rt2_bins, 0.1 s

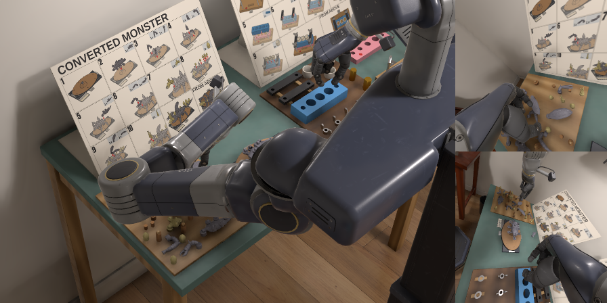R 415 -275 174, 1 0 -100, 50 86 0, 8, tips 15 30 125, 15 62 125, 6 44 75, -10 40 66, -22 39 60. L 467 105 108, 1 -14 -99, -59 -80 11, 23, tips 15 -20 124, 15 -73 125, 6 -43 74, -10 -40 66, -21 -40 59. Base. Camera -402 787 1345, 50 -46 -73, -66 -75 1

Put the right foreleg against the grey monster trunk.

0 128 128 128 128 128 128 235 128 128 128 128 128 128 128 128 128 128 128 128 128 128 128 131 146 127 124 132 151 193 128 128 128 128 128 128 128 128 128 128 128 128 128 128 128 128 128 128
